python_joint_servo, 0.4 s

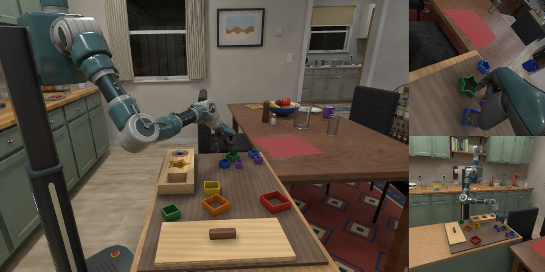R joints 5 36 -9 96 19 -62 31, 527 -335 83, 0 1 -100, 96 -29 -1, 33, tips 15 14 124, 15 79 125, 7 43 74, -10 40 64, -21 39 59. Torso joints 845. Base. Camera -205 -971 492, 65 68 -34, 72 -70 -2
arm.servo_j([0.090, 0.629, -0.150, 1.668, 0.327, -1.082, 0.538])
arm.gripper.move(0.033)
arm.move_thumb(0.015, 0.014, 0.124)
arm.move_index(0.015, 0.079, 0.125)
arm.move_middle(0.007, 0.043, 0.074)
arm.move_ring(-0.010, 0.040, 0.064)
arm.move_little(-0.021, 0.039, 0.059)
torso.move(0.845)
base.move(0.000, 0.000, 0.000)

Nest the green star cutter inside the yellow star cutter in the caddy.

arm.servo_j([0.239, 0.549, -0.176, 1.473, 0.225, -1.072, 0.584])
arm.move_middle(0.007, 0.044, 0.074)
arm.move_ring(-0.010, 0.040, 0.066)
arm.move_little(-0.021, 0.039, 0.060)
